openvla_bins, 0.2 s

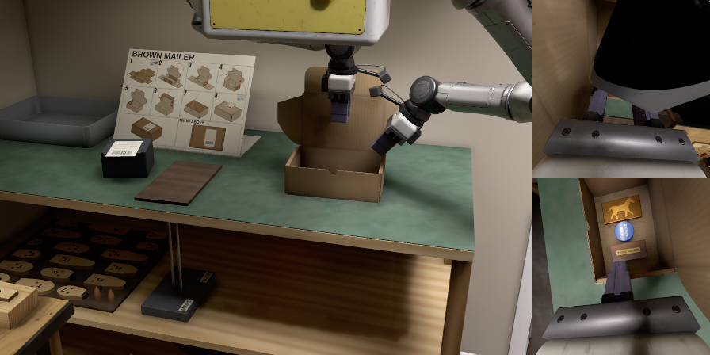R 275 -73 1477, -59 67 45, 25 -37 89, 0. L 181 -154 1483, 1 92 40, -25 39 -89, 40. Base. Camera 1468, -1 -92 -39

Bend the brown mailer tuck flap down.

128 128 128 128 128 128 0 130 90 113 130 129 126 108 128 128 128
